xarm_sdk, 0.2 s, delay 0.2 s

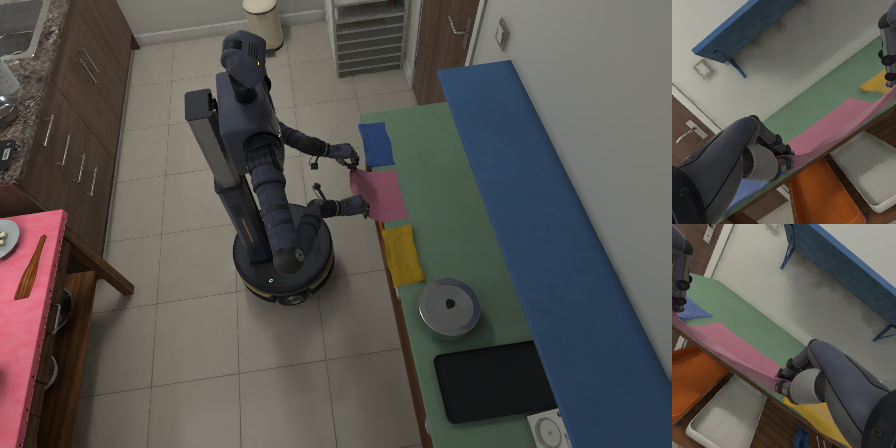R 385 -254 870, 44 10 -89, 89 6 44, 0, tips 14 42 125, 21 52 126, 4 49 125, -13 47 122, -27 49 110. L 395 -46 870, 43 -13 -89, -89 13 -44, 0, tips 15 -40 125, 22 -50 126, 4 -49 126, -13 -46 122, -28 -49 109. Base. Camera 192 -1178 2378, 5 50 -86, 98 -19 -6
right.set_servo_cartesian([384.8, -253.6, 870.2, 153.7, -3.4, 95.8])
right.set_gripper_position(0)
right.move_thumb(14.0, 41.6, 124.7)
right.move_index(21.4, 51.6, 126.0)
right.move_middle(3.6, 49.2, 125.5)
right.move_ring(-12.7, 47.3, 121.6)
right.move_little(-27.1, 48.9, 109.7)
left.set_servo_cartesian([395.4, -45.9, 870.0, -153.5, -3.4, -100.2])
left.set_gripper_position(0)
left.move_thumb(14.8, -40.4, 124.9)
left.move_index(22.5, -49.7, 125.5)
left.move_middle(3.7, -49.3, 126.2)
left.move_ring(-12.9, -46.4, 121.5)
left.move_little(-27.9, -48.5, 109.4)
base.move(0.0, 0.0, 0.0)

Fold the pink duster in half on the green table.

right.set_servo_cartesian([408.2, -254.8, 886.7, 160.2, -4.7, 95.3])
right.move_thumb(17.1, 60.5, 117.4)
right.move_index(20.0, 39.3, 121.3)
right.move_middle(4.2, 44.1, 122.9)
right.move_ring(-12.7, 47.2, 121.6)
right.move_little(-27.0, 48.9, 109.7)
left.set_servo_cartesian([418.0, -46.6, 887.3, -160.3, -4.3, -99.8])
left.move_thumb(16.7, -59.4, 117.7)
left.move_index(20.1, -38.7, 121.5)
left.move_middle(4.5, -42.6, 122.7)
left.move_little(-27.8, -48.5, 109.4)
